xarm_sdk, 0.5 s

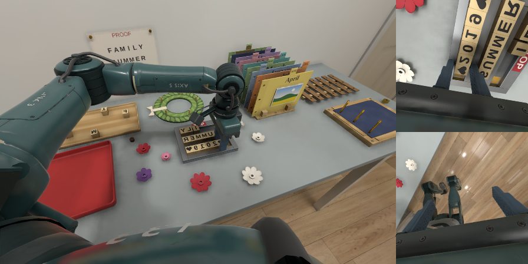R 318 -269 1134, 0 0 -100, 0 -100 0, 110. L 462 93 829, 1 0 -100, 80 61 1, 32. Base. Head 21 46. Camera 105 29 1237, 65 25 -71, 36 -93 0
right.set_servo_cartesian([318.3, -268.7, 1134.5, -180.0, 0.0, 0.0])
right.set_gripper_position(850)
left.set_servo_cartesian([461.6, 93.2, 828.7, 179.5, 0.0, 127.3])
left.set_gripper_position(244)
base.move(0.0, 0.0, 0.0)
head.move(21.1, 45.6)

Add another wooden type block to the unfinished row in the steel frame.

right.set_servo_cartesian([318.3, -268.5, 1134.8, -180.0, 0.0, 0.0])
left.set_servo_cartesian([461.2, 94.1, 844.7, 179.6, 0.0, 127.8])
left.set_gripper_position(232)
base.move(0.2, 0.1, 0.0)
head.move(20.9, 45.6)
